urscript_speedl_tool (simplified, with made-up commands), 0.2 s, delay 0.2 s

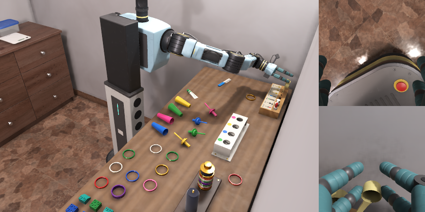R 724 732 1272, 83 24 -51, -39 -41 -82, 20, tips 19 -18 131, 19 18 131, -19 18 131, -19 -19 132. L -212 1236 1591, -22 97 10, 95 19 25, 112, tips 19 66 131, 19 -66 131, -19 -66 131, -19 66 131. Base. Camera 1665, 0 59 81, 100 0 0

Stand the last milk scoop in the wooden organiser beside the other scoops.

right: speedl(in_tool([-0.038, -0.008, 0.006, -0.07, -0.08, 0.03]), a=5)
right: rq_move(210)
right: set_thumb([0.000, 0.000, 0.000])
right: set_index([0.000, 0.000, 0.000])
right: set_middle([0.000, -0.007, -0.002])
right: set_ring([0.000, 0.000, 0.000])
left: speedl(in_tool([0.000, 0.000, 0.000, 0.00, 0.00, 0.00]), a=5)
left: rq_move(0)
left: set_thumb([0.000, 0.000, 0.000])
left: set_index([0.000, 0.000, 0.000])
left: set_middle([0.000, 0.000, 0.000])
left: set_ring([0.000, 0.000, 0.000])
set_base([0.000, 0.000, 0.00])
